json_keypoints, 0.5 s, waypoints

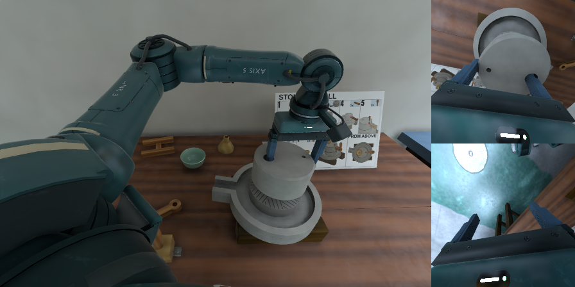R 330 -350 309, 0 0 -100, 0 100 0, 110. L 462 143 234, 1 -2 -100, -70 72 -3, 97. Base. Head 42 38. Camera 95 59 540, 58 53 -62, 68 -74 0
{"right": {"points": [330.3, -350.2, 429.3, 330.0, -415.3, 309.3, 330.1, -285.3, 309.2]}, "left": {"points": [460.3, 146.4, 353.5, 420.9, 185.4, 232.0, 502.5, 101.5, 235.0]}, "base": [0.0, 0.0, 0.000], "head": [0.741, 0.666]}

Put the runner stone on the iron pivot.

{"right": {"points": [328.4, -350.9, 429.7, 328.3, -415.9, 309.8, 328.4, -285.9, 309.7]}, "left": {"points": [461.9, 141.3, 352.6, 424.3, 178.6, 232.7, 498.4, 103.8, 232.4]}}
